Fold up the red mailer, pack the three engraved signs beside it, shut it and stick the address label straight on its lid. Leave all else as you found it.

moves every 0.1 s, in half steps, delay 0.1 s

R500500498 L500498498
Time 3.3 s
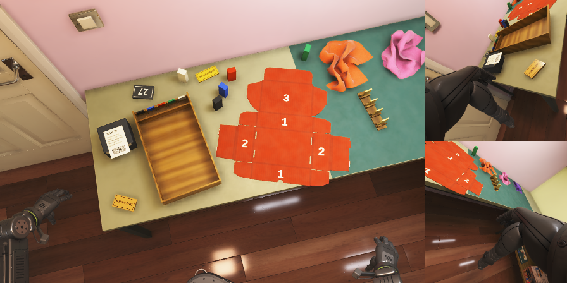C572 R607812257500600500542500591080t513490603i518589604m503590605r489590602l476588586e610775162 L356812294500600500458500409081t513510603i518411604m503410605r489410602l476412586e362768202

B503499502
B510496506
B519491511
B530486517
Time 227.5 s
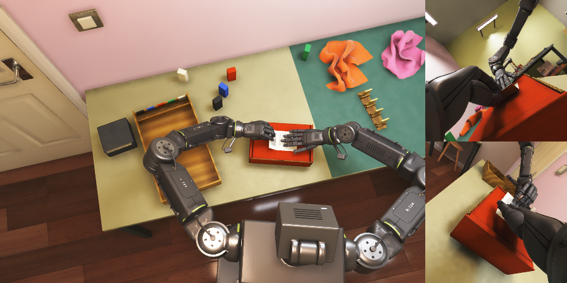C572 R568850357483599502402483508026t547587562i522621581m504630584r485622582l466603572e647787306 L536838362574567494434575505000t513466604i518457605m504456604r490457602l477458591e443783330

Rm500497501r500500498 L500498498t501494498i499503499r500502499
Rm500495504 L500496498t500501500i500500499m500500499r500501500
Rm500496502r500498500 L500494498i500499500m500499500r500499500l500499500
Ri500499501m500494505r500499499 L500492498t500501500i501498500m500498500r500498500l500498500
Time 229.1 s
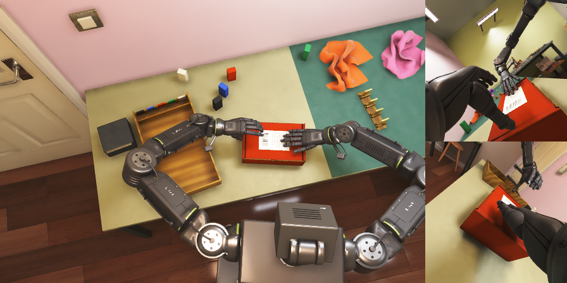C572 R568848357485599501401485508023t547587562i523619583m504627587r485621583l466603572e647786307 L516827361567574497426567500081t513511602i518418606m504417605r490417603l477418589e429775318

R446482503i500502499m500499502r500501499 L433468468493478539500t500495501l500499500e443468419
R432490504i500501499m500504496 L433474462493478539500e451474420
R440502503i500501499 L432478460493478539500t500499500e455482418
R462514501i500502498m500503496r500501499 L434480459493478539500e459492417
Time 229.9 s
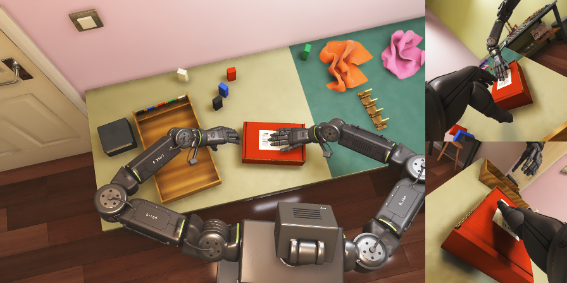C572 R556849358486599501401486508026t547587562i522620583m504630584r485622581l466603572e640785314 L493820350529596503408529475074t513504604i518418606m504417605r490417603l477417588e412770291

R502498498 L432484460493476541500
R500472498m500496504r500498502 L431486462493476541500
R504440498i500500499m500496505 L443488469493480535500
R512410497i500501498m500497503 L464492479
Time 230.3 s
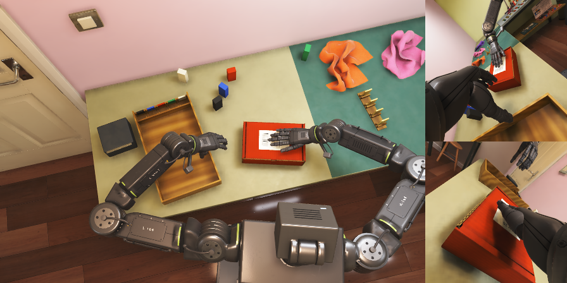C572 R556848358485599501401485508026t547587562i522621581m504629585r485622582l466603572e640786313 L482818343508600502408508461074t513504604i518418606m504417605r490417603l477417589e409775280

R536406495m500500501e530448477 L485494487497494512500
R568422492i500501498m500501499
R594444492
R609460489
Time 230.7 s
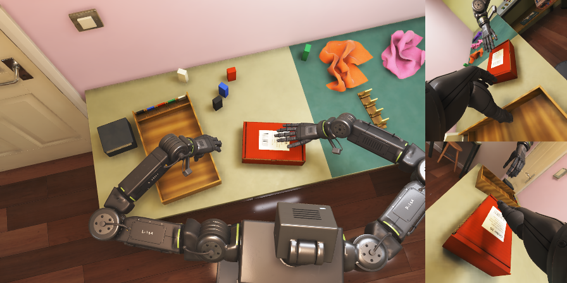C572 R563834357486599501401486508025t547587562i522620582m504628587r485621582l466603572e645779310 L478817341500600500410500457074t513504604i518418606m504417605r490417603l477417589e409778277

R617468488i500501498m500499500
R619472488e550492429
R621472488i501503497m500499500 L500500498
R619472488m500504495
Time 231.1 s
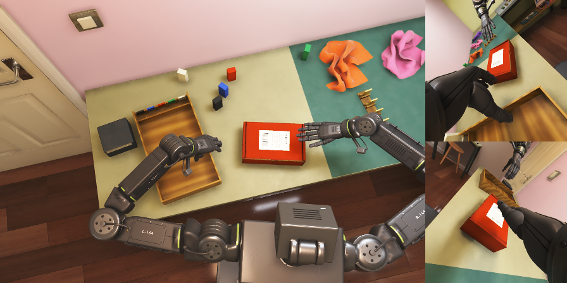C572 R581829356486599501401486508022t547587562i522619584m504625591r485621582l466603572e654778299 L478817341500600500409500458074t513504604i518418606m504417605r490417603l477417589e409778277

R599476490
R564486493
Ri500499501
hold
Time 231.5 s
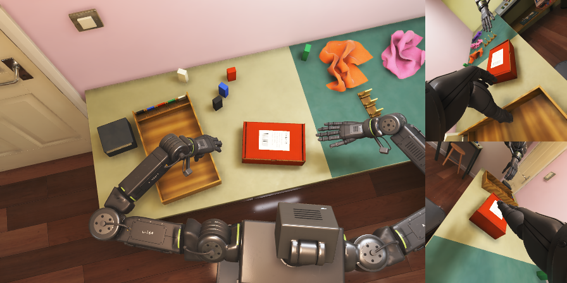C572 R596825354486599501401486508024t547587562i523622580m504626589r485621582l466603572e659777290 L478817341500600500409500458074t513504604i518418606m504417605r490417603l477417589e409777277

R502500500
Rm500499500
Rm500503497
hold
